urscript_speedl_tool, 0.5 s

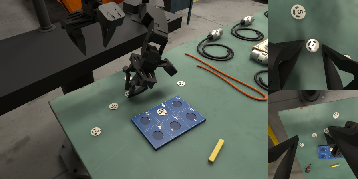R -114 273 493, -2 100 4, 74 -1 67, 66. L -22 432 486, -41 91 -10, -25 -1 97, 38. Camera 444, -1 66 75, 100 2 0

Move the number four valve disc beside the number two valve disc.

speedl(in_tool([-0.143, -0.118, -0.013, -0.03, 0.00, 0.38]), a=5) # right
rq_move(0) # right
speedl(in_tool([-0.090, 0.005, -0.107, 0.21, -0.09, -0.56]), a=5) # left
rq_move(109) # left
